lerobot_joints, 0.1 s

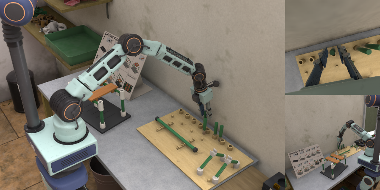R joints -2 55 -24 74 35 42 -34, 701 -131 940, 28 0 -96, 0 -100 0, 35. Torso joints 425. Base. Camera -367 -1116 2012, 47 68 -56, 82 -57 -1
{"j1.pos": -1.9, "j2.pos": 55.0, "j3.pos": -24.5, "j4.pos": 74.4, "j5.pos": 34.9, "j6.pos": 41.6, "j7.pos": -34.2, "grip.pos": 25, "t1.pos": 425.2, "forward.pos": 0.0, "left.pos": 0.0, "turn_left.pos": 0.0}

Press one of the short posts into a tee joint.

{"j1.pos": -1.8, "j2.pos": 55.0, "j3.pos": -24.3, "j4.pos": 74.2, "j5.pos": 34.8, "j6.pos": 41.7, "j7.pos": -34.6, "grip.pos": 0, "t1.pos": 425.2, "forward.pos": 0.0, "left.pos": -0.1, "turn_left.pos": 0.0}
